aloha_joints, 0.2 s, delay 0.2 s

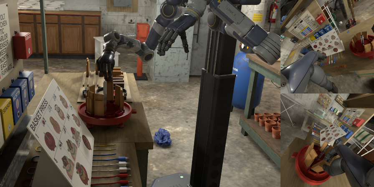R joints 49 32 -65 97 61 -65 -28, 493 -68 179, 7 28 -96, 61 75 26, 5, tips 15 35 124, 24 55 126, 7 55 125, -10 43 56, -22 41 51. L joints 84 79 -53 128 80 -97 35, 371 300 384, 0 0 -100, -100 0 0, 96, tips 15 12 123, 21 -106 124, 4 -106 125, -13 -107 122, -28 -104 102. Torso joints 729. Base. Camera 991 1280 621, -42 -84 -34, -90 43 4
[1.471, 1.375, -0.920, 2.233, 1.395, -1.689, 0.611, 1.00, 0.015, 0.012, 0.123, 0.021, -0.106, 0.124, 0.004, -0.106, 0.125, -0.013, -0.107, 0.122, -0.028, -0.104, 0.102, 0.861, 0.564, -1.133, 1.696, 1.062, -1.139, -0.490, 0.05, 0.015, 0.035, 0.124, 0.024, 0.055, 0.126, 0.007, 0.055, 0.125, -0.010, 0.043, 0.056, -0.022, 0.041, 0.051, 0.729, 0.000, 0.000, 0.000]

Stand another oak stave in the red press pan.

[1.471, 1.375, -0.921, 2.233, 1.395, -1.689, 0.611, 1.00, 0.015, 0.012, 0.123, 0.021, -0.106, 0.124, 0.004, -0.106, 0.125, -0.013, -0.107, 0.122, -0.028, -0.104, 0.102, 0.875, 0.545, -1.137, 1.701, 1.057, -1.133, -0.494, 0.00, 0.017, 0.050, 0.119, 0.022, 0.046, 0.123, 0.006, 0.047, 0.121, -0.010, 0.043, 0.056, -0.021, 0.041, 0.052, 0.729, 0.000, 0.000, 0.000]
